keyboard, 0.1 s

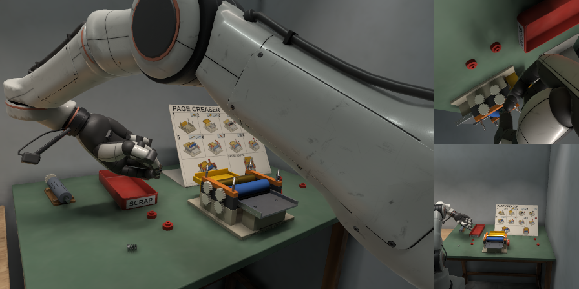R -110 190 597, 98 15 -10, -2 65 76, 0, tips 24 52 154, 26 79 157, 9 64 89, -15 61 79, -31 60 72. Base. Camera 335, 2 20 98, 100 -8 0

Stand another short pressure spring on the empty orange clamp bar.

> d5 r1 w1 k3 q2 l2
